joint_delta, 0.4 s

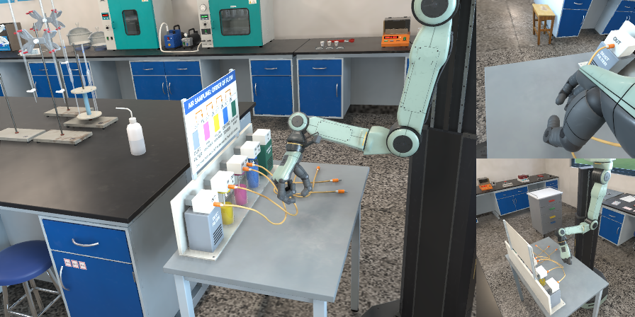R joints 68 3 98 31 -97 -39, 331 -300 142, -10 38 -92, 94 -27 -21, 14, tips 22 33 129, 23 79 131, 8 53 89, -13 48 79. Torso joints 832. Base. Camera 1372 593 895, -61 -69 -39, -72 69 -9

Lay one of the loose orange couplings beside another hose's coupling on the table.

R508494490524488439501t501500499i500500500m500500500r500500500
